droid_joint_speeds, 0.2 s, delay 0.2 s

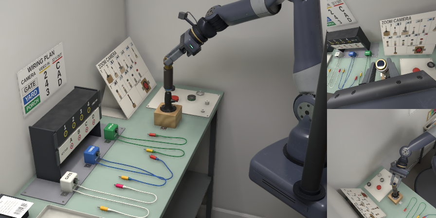R joints -7 22 93 53 39 102, 563 179 248, 47 57 -67, 77 -64 0, 33. Torso joints 406. Camera -671 1115 912, 70 -52 -49, -60 -80 0

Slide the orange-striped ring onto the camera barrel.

[0.00, 0.05, 0.02, 0.07, -0.03, -0.09, 0.74, 0.000]
